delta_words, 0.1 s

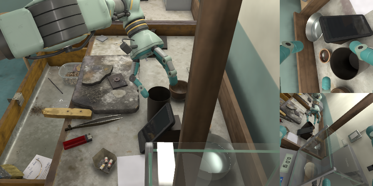R -56 231 -5, 26 14 95, 93 -29 -22, 142, tips 0 -82 147, 71 41 147, -71 41 147. L 61 445 547, 42 65 -63, -90 37 -22, 90, tips 0 53 146, 46 -26 147, -46 -27 147. Camera 1370, 0 66 75, 100 0 0

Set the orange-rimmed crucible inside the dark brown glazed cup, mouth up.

R right 0 tipaway 0 L right 22 up 22 near 4 tipaway 3 ccw 8 tipleft 4 close 3t500498500i498501500m502501500
